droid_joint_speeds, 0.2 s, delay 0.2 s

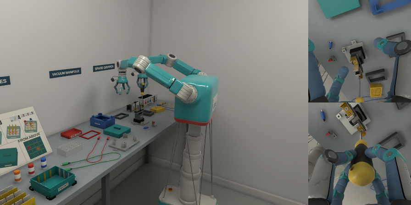R joints 114 31 -87 75 -61 88 -27, 467 -24 1150, -1 1 -100, 5 -100 -2, 22, tips 0 -15 123, 20 0 122, 0 21 122, -18 0 122. L joints 118 38 -112 65 -49 80 59, 551 157 1129, 0 0 -100, 94 35 0, 60, tips 0 37 123, 95 0 110, 0 -36 123, -93 0 111. Torso joints 479. Base. Camera -329 1670 1549, 36 -89 -27, -92 -39 4

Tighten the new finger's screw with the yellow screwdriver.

[0.16, 0.02, -0.27, 0.02, 0.22, -0.18, 2.10, 0.94, 0.000, 0.000, 0.000, 0.000, 0.000, 0.000, 0.000, 0.000, 0.000, 0.000, 0.000, 0.000, 0.00, 0.00, 0.00, 0.00, 0.00, 0.00, 0.00, 0.52, 0.000, 0.000, 0.000, 0.000, 0.000, 0.000, 0.000, 0.000, 0.000, 0.000, 0.000, 0.000, 0.000, 0.000, 0.000, 0.00]
